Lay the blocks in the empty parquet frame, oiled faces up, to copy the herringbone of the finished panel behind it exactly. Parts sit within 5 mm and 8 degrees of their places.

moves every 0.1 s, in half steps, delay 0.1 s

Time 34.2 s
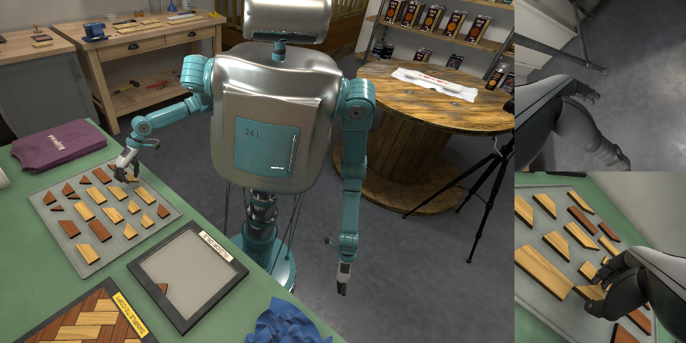C541 R382703460500600500436500423026t515526624i524566626m506569625e454640518 L605775400531591527520466592096t515512623i521394624m504394625e596662447

R567494391500482500500t501505499e495520479
R568498390499482498500m500498500e466506490
R568500390499480498500e444500494
R570502392499480498500e451516477
R571500391500480500500e474538452
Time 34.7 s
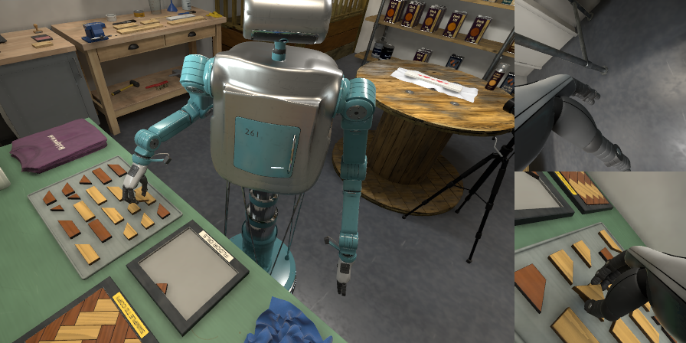C541 R398702434500600500449500414025t515527624i524566626m506569625e450644514 L605775400531591527520466592096t515512623i521394624m504394625e596662447

R571500391500482500500
R568500390499482498500
R568500390499480498500
R568500390500480500500
R570498389500482500500e478534412
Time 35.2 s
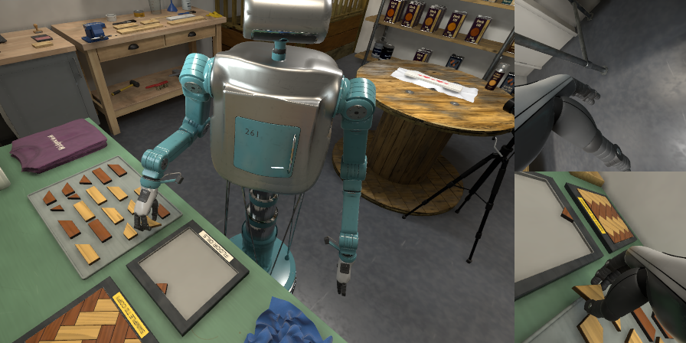C541 R418702402500600500466500406025t515527624i524566626m506569625e446656497 L605775400531591527520466592096t515512623i521394624m504394625e596662447

R571498391499482498500e478528409
R570500392499480498500e491526403
R571500391499480498500e484518400
R570498389500482500500e486508396
R568498390500482500500e487500395
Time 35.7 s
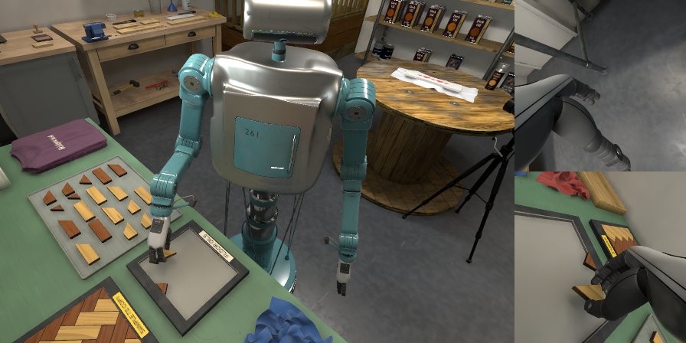C541 R437702373500600501483501401025t515527624i524566626m506569625e442664471 L605775400531591527520466592096t515512623i521394624m504394625e596662447

R570500392499480498500e491494393
R568502393497480500500e486484393
R566506397497482500500e486474396
R559512407499484498500e485468402
R545520430499488498500e489470424
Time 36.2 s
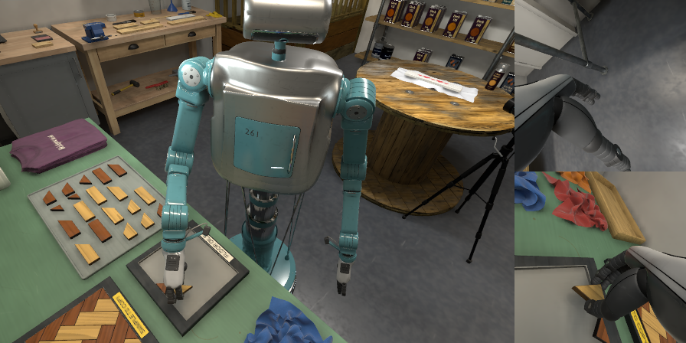C541 R455703345499600501500501400025t515527624i524566626m506569625e439661442 L605775400531591527520466592096t515512623i521394624m504394625e596662447

R530522453499492498500e492476449
R515514479e495488476
R504506495
hold
hold
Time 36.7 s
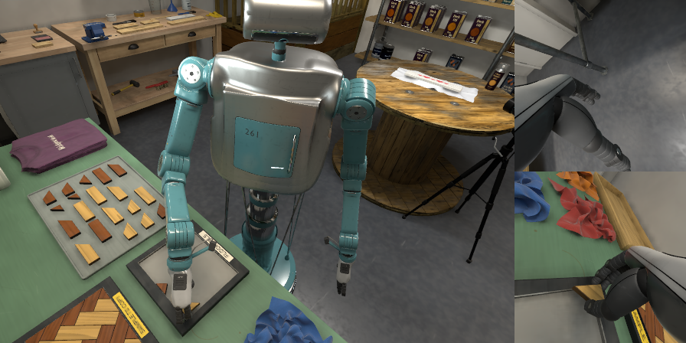C541 R460706336499600500505500400025t515527624i524566626m506569625e437656429 L605775400531591527520466592096t515512623i521394624m504394625e596662447

hold
hold
R501508504486496498500
R500516507472492499500
R500520510469494498500
R500518507476498498500
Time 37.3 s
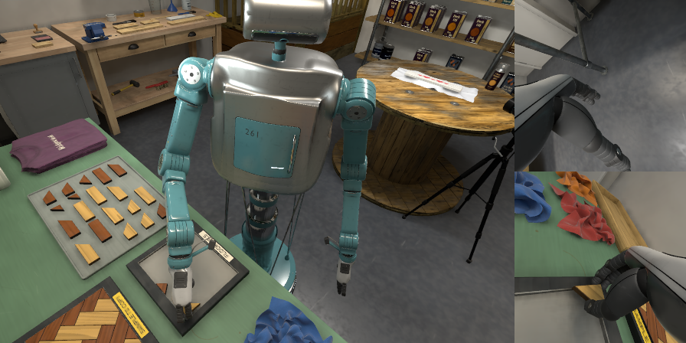C541 R461708337500600490507490401025t515527624i524566626m506569625e436658434 L605775400531591527520466592096t515512623i521394624m504394625e596662447

R502516503486500498500
R500512500
hold
hold
Rt501504499
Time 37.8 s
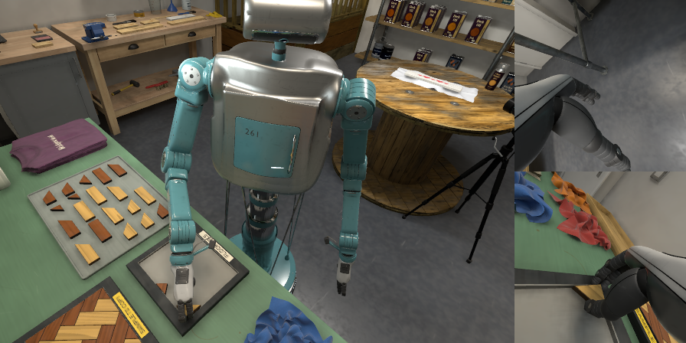C541 R461711337502598479508479403025t515526624i524565626m506569625e437660440 L605775400531591527520466592096t515512623i521394624m504394625e596662447

R500502500t500501500i500499500m500499500
R500500500t500499500i500501500m500501500
Rt500499500i500502500m500502500
R500498500t500498500i500502500m500502500
Rt500497500i500502500m500503500
R500498493t500494500i500506500m500505500
R502498486t500496500i500506500m500503500
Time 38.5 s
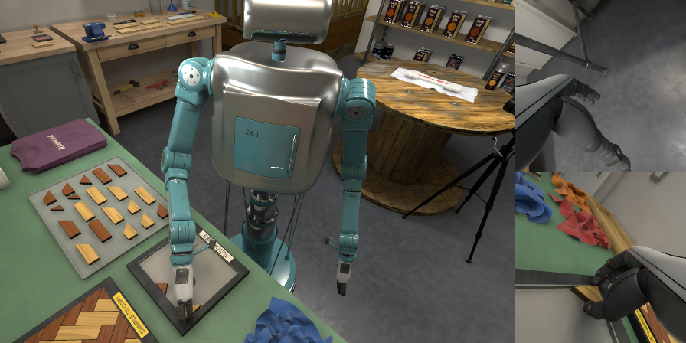C541 R461711337502598479508479403031t515524624i524569626m506572625e437660440 L605775400531591527520466592096t515512623i521394624m504394625e596662447

R502498486m500501500
R500500490
hold
hold
R500500503
R499498506503500500500
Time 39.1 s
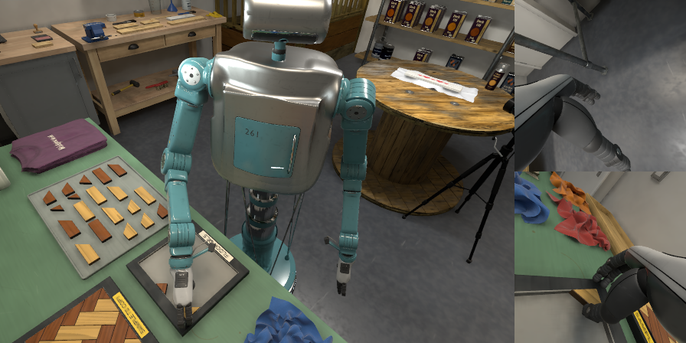C541 R461710334502598479508479403039t515520624i524574626m506574625e437659437 L605775400531591527520466592096t515512623i521394624m504394625e596662447

R500484503524500502500
R499472496542500504500
R501476494532500504500
R502490499
R501498502503500500500
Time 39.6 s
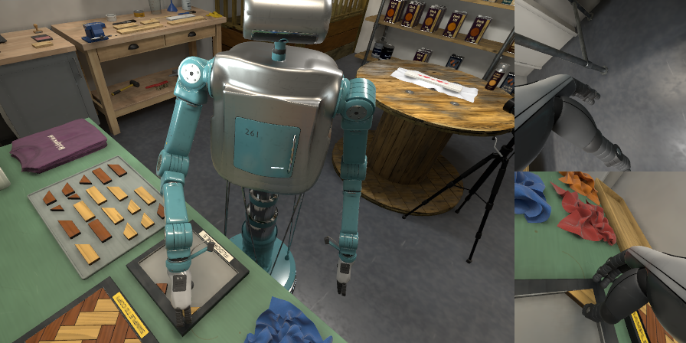C541 R461706335500600499508499400039t515520624i524574626m506574625e437655429 L605775400531591528520465592096t515512623i521394624m504394625e596662447

hold
R498498501t500498500i500501499m500501500
R487488512500502500500
R471478529500506500500
R448478551500510500500
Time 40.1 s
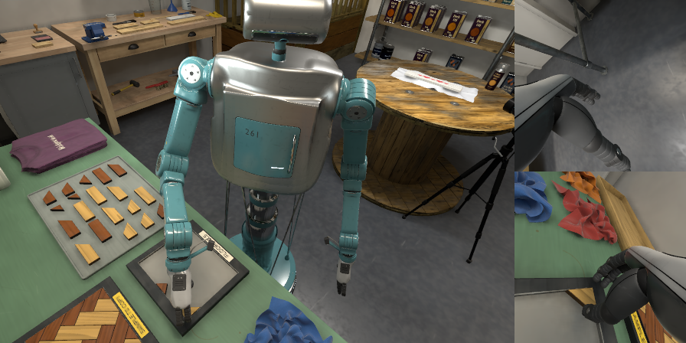C541 R460705336499600500508500400040t515519624i524574625m506575625e436655430 L605775400531591527520466592096t515512623i521394624m504394625e596662447

R429484569502512499500
R417492583502514499500
R410496591500516500500
R409500592500516500500
R407500590500516500500
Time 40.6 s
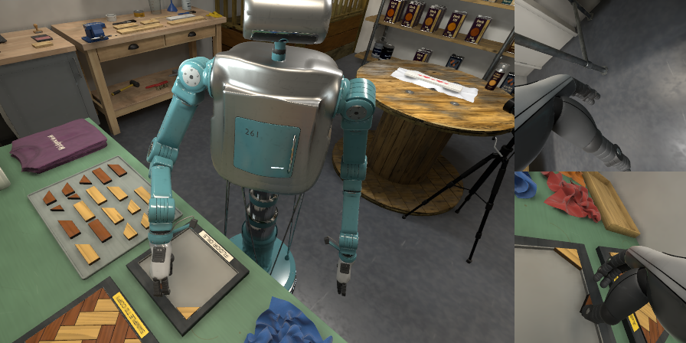C541 R441701355500600500496500400041t515518624i524575625m506575625e423656449 L605775400531591527520466592096t515512623i521394624m504394625e596662447

R407502590502518499500
R409502592502518499500
R407500593501516502500
R406500591501516502500
R407500590500516500500
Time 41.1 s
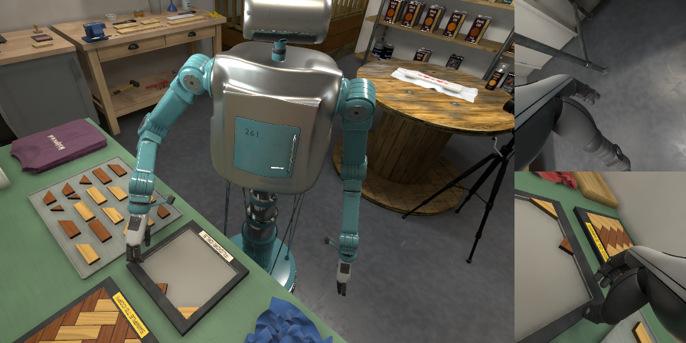C541 R416701379500600500481500402041t515518624i524575625m506575625e410648475 L605775400531591527520466592096t515512623i521394624m504394625e596662447

R409500592500516500500
R409500592501516502500
R409502592503518500500
R409502592502518499500
R406502591500518500500
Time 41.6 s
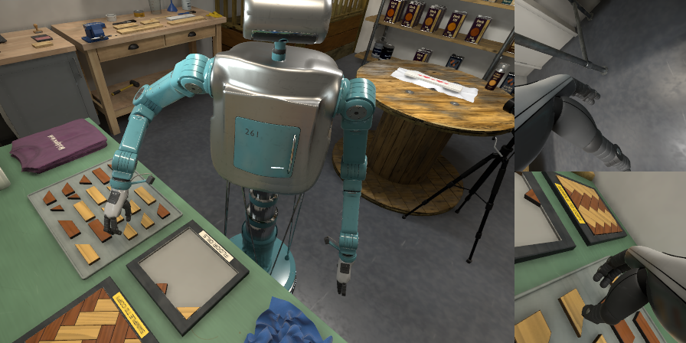C541 R392701404500600500466500406041t515518624i524575625m506575625e403631496 L605775400531591527520466592096t515512623i521394624m504394625e596662447

R407500593501516502500
R409500592501516502500
R407500590501516502500e505464531
R406502591501518502500e519490529
R407502593501518502500e525508524
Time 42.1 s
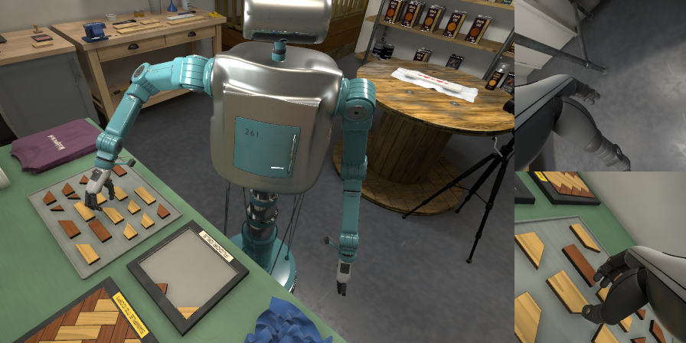C541 R367701428500600500452500412041t515518624i524575625m506575625e403617507 L605775400531591527520466592096t515512623i521394624m504394625e596662447

R407500593501518502500e532528516
R409500592500516500500e532542506
R410504591500516500500e514536492
R414510586501514502500
R422518577503514500500
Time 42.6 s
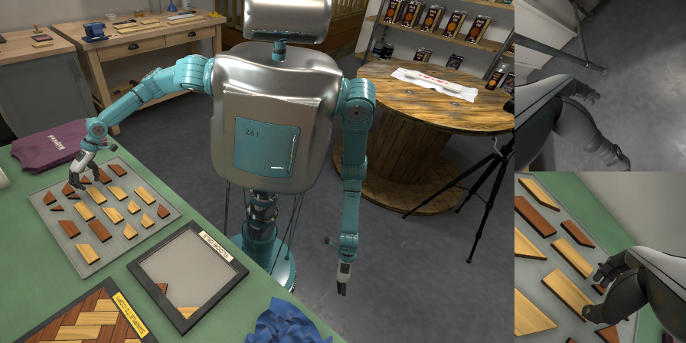C541 R343701452500600499439500421041t515518624i524575625m506575625e409623510 L605775400531591527520466592096t515512623i521394624m504394625e596662447

R441528558501510502500
R460532540501508502500
R481522521
hold
hold
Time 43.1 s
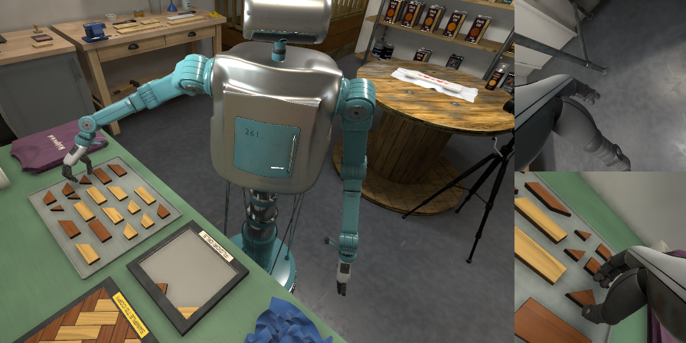C541 R329707466500600500432500426041t515518624i524575625m506575625e406629502 L605775400531591527520466592096t515512623i521394624m504394625e596662447

R500500500
R499504498
R498516501
R498528501
R501530502
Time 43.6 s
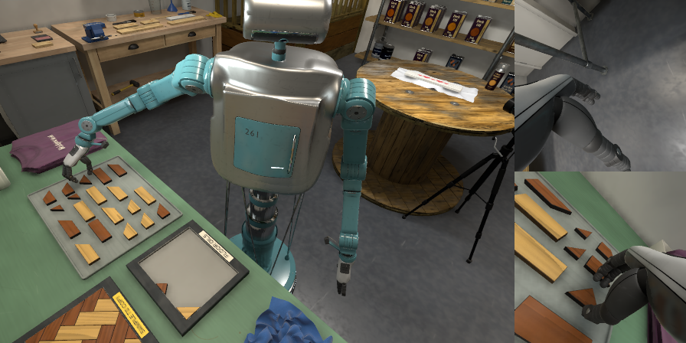C541 R329709466500600500432500426041t515518624i524575625m506575625e406630500 L605775400531591527520466592096t515512623i521394624m504394625e596662447

R500522500
R500512500
hold
hold
hold
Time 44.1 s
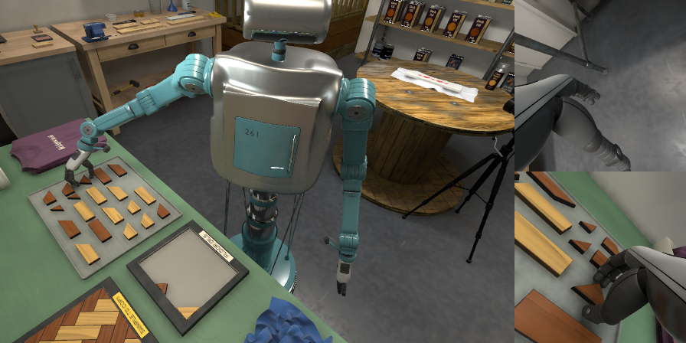C541 R329714467500600500432500426041t515518624i524575625m506575625e406633497 L605775400531591527520466592096t515512623i521394624m504394625e596662447

Rt500505500i500496500m500495500
R500500500
Rt500505500i500496500m500495500
Rt500504500i500496500m500495500
Rt500504500i500496500m500495500
Rt500504500i500496500m500495500
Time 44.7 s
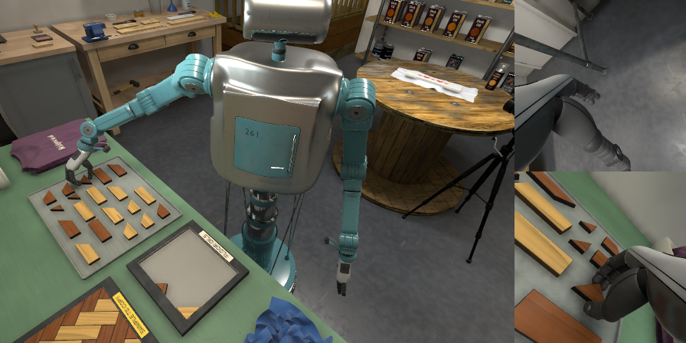C541 R329714467500600500432500426029t515525624i524569625m506568626e406633497 L605775400531591527520466592096t515512623i521394624m504394625e596662447

Rt500499500i500496500m500495500
Rt500502499i499500500m500499499
Rt501506499i499500500m500498499
Rm500499499
R500492500i500498499m500498499
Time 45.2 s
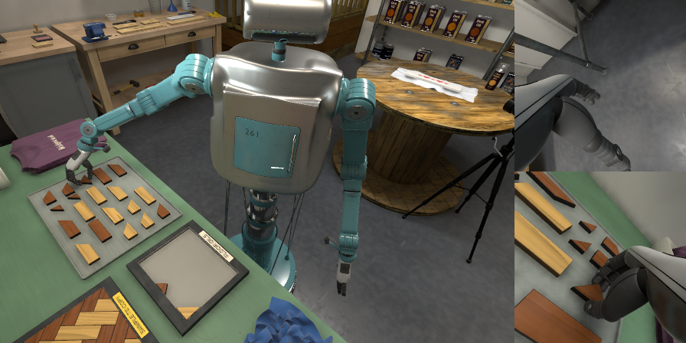C541 R329714467500600500432500426026t515526624i523568625m506565626e406633497 L605775400531591527520466592096t515512623i521394624m504394625e596662447

R500476500t500505499m500497499
R505460494500502500500
R519454481500504500500i500498500
R538458460500508500500
R561468438500514500500e520466547
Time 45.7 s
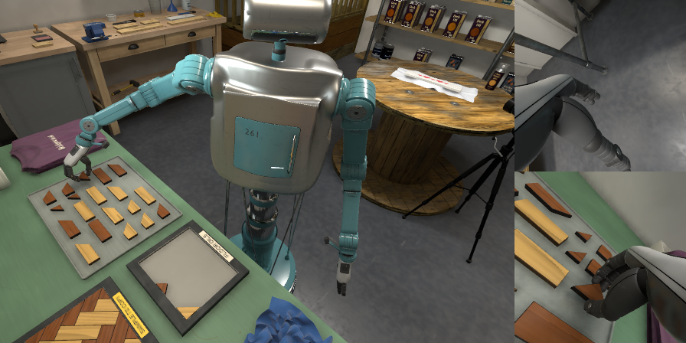C541 R331705464500600501431500428025t515526624i524568625m506566625e407628504 L605775400531591527520466592096t515512623i521394624m504394625e596662447

R580480419499518498500e532498534
R588490411497522500500e545540514
R589496408497524500500e555568494
R587498406500524500500
R587498406500524500500
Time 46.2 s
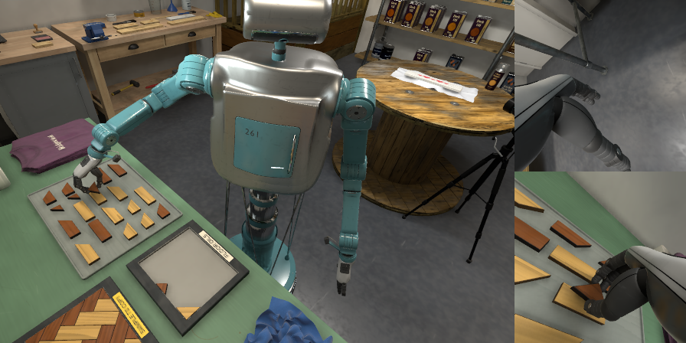C541 R351702445500600500420500440025t515526624i524568625m506565625e417632510 L605775400531591527520466592096t515512623i521394624m504394625e596662447

R589500405500522500500
R590500407500522500500
R589500408500522500500
R589500408500522500500
R590500407500522500500
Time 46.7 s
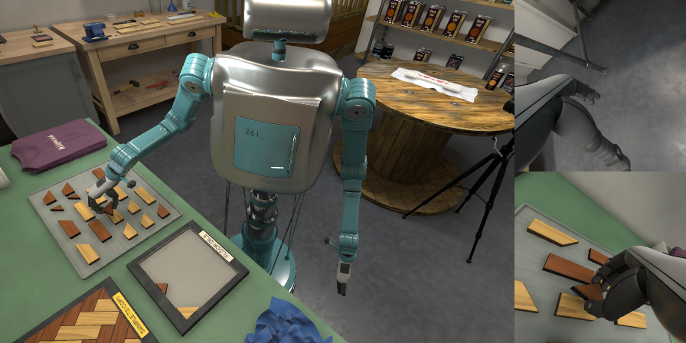C541 R374702420500600500409500458025t515526624i524568625m506565625e430652495 L605775400531591527520466592096t515512623i521394624m504394625e596662447

R590500407500522500500
R590500407500522500500e536536407
R590500407500522500500e524524408
R589500408500522500500e509514407
R587504409502520499500e500504406
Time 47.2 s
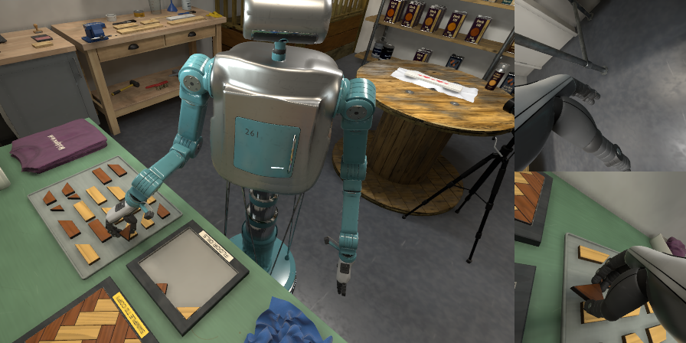C541 R401702392500600500402500480025t515526624i524568625m506565625e441663471 L605775400531591527520466592096t515512623i521394624m504394625e596662447

R582510415502520499500e495498409
R568516430499516498500e500494423
R547522453499512498500e513496446
R527520473t499504499
R513510488500502500500
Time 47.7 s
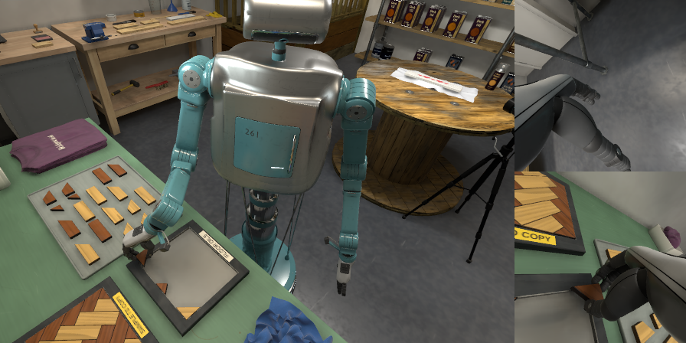C541 R418705374500600500400500495025t515526624i524568625m506565625e442663450 L605775400531591527520466592096t515512623i521394624m504394625e596662447

hold
hold
R498500501499500498500
hold
hold
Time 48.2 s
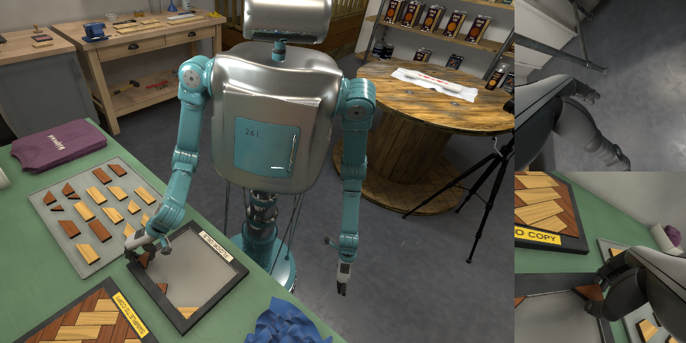C541 R419706374500600500400500495025t514526624i524568625m506565625e443663448 L605775400531591527520466592096t515512623i521394624m504394625e596662447

R503510500501504514500
R508518501499506528500
R510520500497504530500
R508520501498500524500
R504516499501500514500
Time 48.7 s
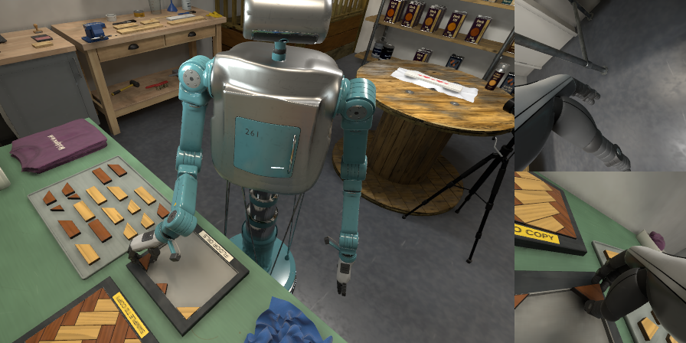C541 R420709374483599499401483498025t514526624i524568625m506565625e446664448 L605775400531591527520466592096t515512623i521394624m504394625e596662447

R503512500
hold
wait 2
Rt500502500i500499500m500499500
R500502500t500501500i500500501m500500501
R500500500t500499500i500501500m500501500
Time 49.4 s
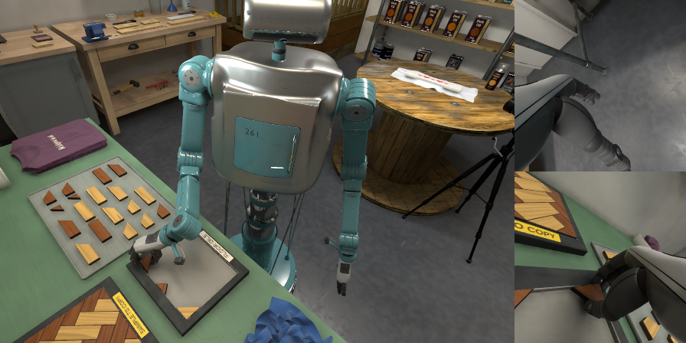C541 R420711374478598499402478499025t514526624i524568625m506566625e447664447 L605775400531591527520466592096t515512623i521394624m504394625e596662447

Rt500498500i500502500m500502500
R498500501t500497500i500503500m500503500
R498498501t500497500i500503500m500503500
R493498500t500494500i500503500m500506500
R486500501t501497500
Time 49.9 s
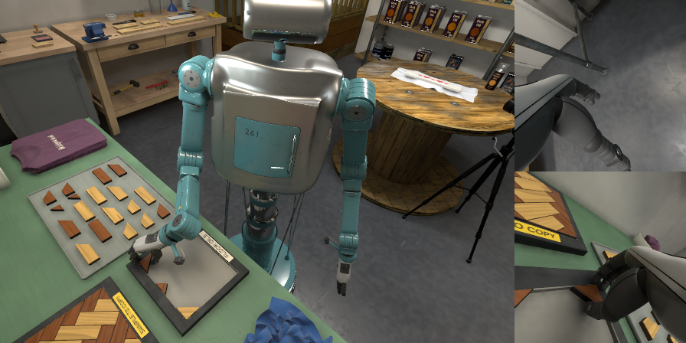C541 R420711374479598500402479498030t514524624i524571626m506568626e447664447 L605775400531591527520466592096t515512623i521394624m504394625e596662447

R486500501
R490500500
hold
hold
R503500500
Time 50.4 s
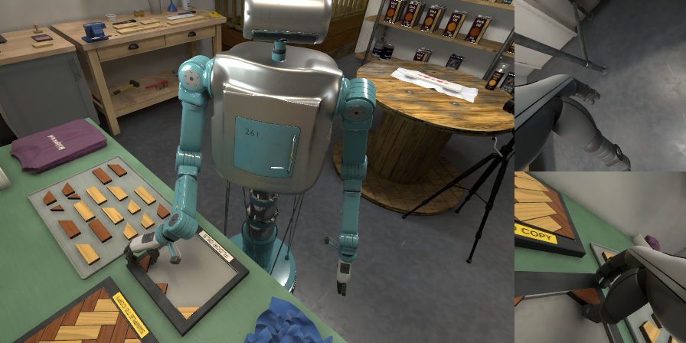C541 R417710374479598500402479498039t515519624i524573626m506574626e446664448 L605775400531591527520466592096t515512623i521394624m504394625e596662447

R506498501500500497500
R503484500501500477500
R497470500501500457500
R494476499501500467500
hold
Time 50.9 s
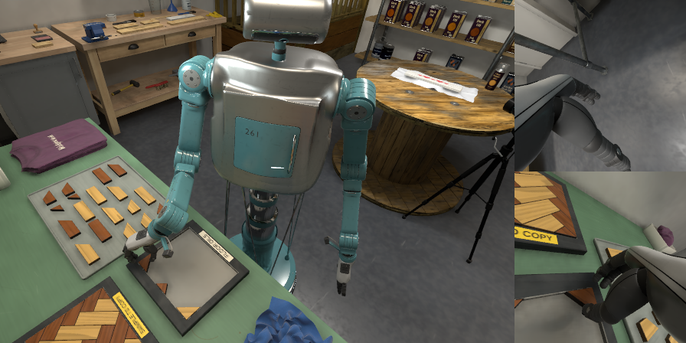C541 R418707374494600500400494499038t515520624i524573626m506574626e445664448 L605775400531591527520466592096t515512623i521394624m504394625e596662447

R500498500500500497500
Re491498502
hold
hold
R492492516500494500500t500498500i499502500m501502500
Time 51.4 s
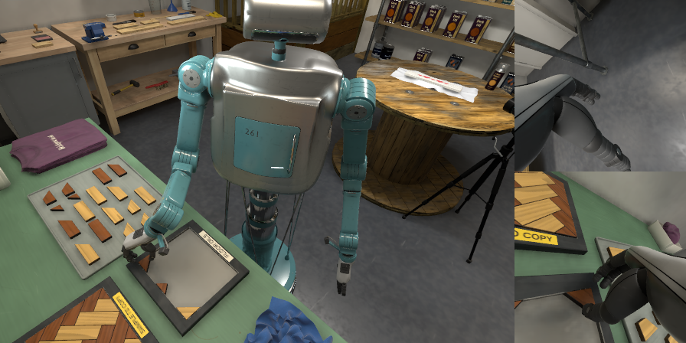C541 R418706374501600500400501498038t515520624i524573626m506574626e443663448 L605775400531591527520466592096t515512623i521394624m504394625e596662447

R481480539500484500500t500495500i499505500m501505500
R465478570500472500500
R455484595500462500500
R447492611500456503500
R443496619501452502500e424438663
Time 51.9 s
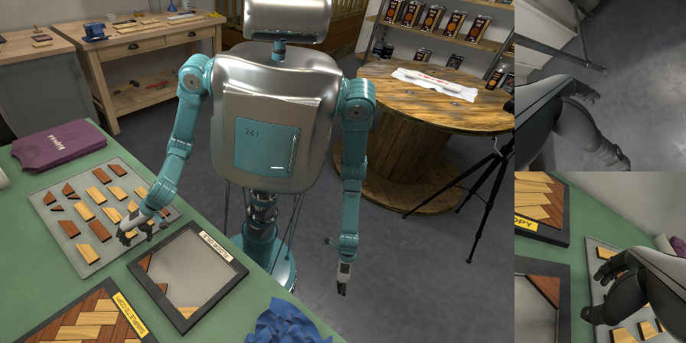C541 R410702390500600500403500476048t515516624i523578626m507579626e435662466 L605775400531591527520466592096t515512623i521394624m504394625e596662447

R443500621500450500500e421408662
R444502620500450500500
R448508615500454500500
R453516604502458499500
R464528579502468499500
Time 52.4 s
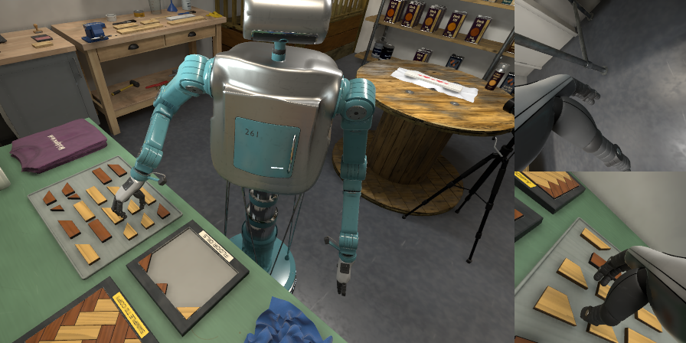C541 R396703421499600500423499436048t515515624i523578626m507579626e418638506 L605775400531591527520466592096t515512623i521394624m504394625e596662447

R475532553500480500500
R487522527500490500500
hold
hold
hold
R500516500
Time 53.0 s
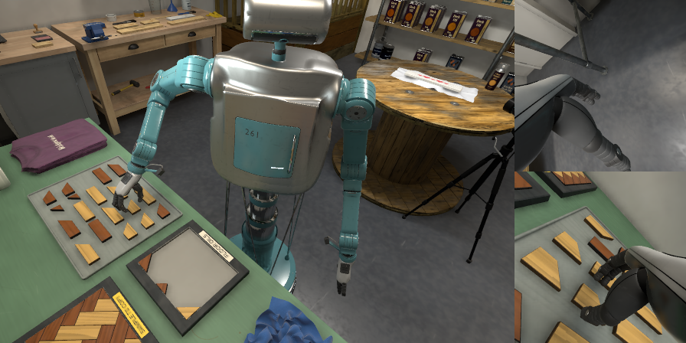C541 R391708431500600500433500426048t515515624i523578626m507579626e415626513 L605775400531591527520466592096t515512623i521394624m504394625e596662447

R500530500
R500530500
R500520500
R500512500
hold
